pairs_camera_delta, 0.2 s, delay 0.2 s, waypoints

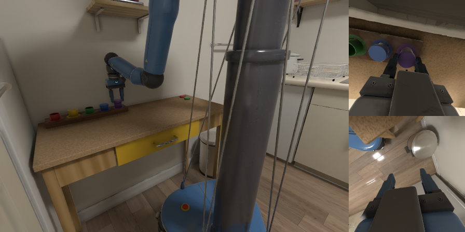R 410 -158 1122, -2 90 44, -30 -43 85, 70. L -336 -97 962, -2 91 42, 81 -22 54, 47. Base. Camera 1078, -2 -93 -36

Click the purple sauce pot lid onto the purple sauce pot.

R: position x=+1 y=+0 z=+0 rotation rx=+0.7 ry=-0.1 rz=+0.1 | L: position x=+0 y=+5 z=+2 rotation rx=+0.1 ry=+0.0 rz=+0.2 grip=-6 | base forward=+0 left=+0 turn_left=+0.0
